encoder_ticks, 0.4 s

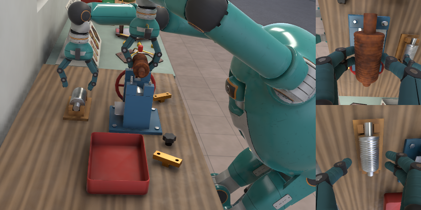R joints 122 30 -75 40 93 -94 -143, 671 -65 95, 0 0 -100, -100 0 0, 65, tips 0 -41 146, 12 40 147, -12 40 147. L joints 146 45 -91 91 -61 87 75, 476 -2 205, 0 1 -100, 100 0 0, 43, tips 0 30 145, 12 -30 147, -12 -30 147. Torso joints 355. Base. Camera 580 1059 590, -15 -89 -44, -99 10 12
3437,2385,1197,2502,3103,974,425,65,0,-41,146,12,40,147,-12,40,147,3710,2557,1013,3087,1356,3040,2898,43,0,30,145,12,-30,147,-12,-30,147,355,0,0,2048

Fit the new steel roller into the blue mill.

3434,2391,1198,2521,3102,976,437,65,0,-41,146,12,40,147,-12,40,147,3721,2565,1019,3086,1365,3053,2896,28,0,-2,133,12,-3,138,-12,-3,138,355,0,0,2048
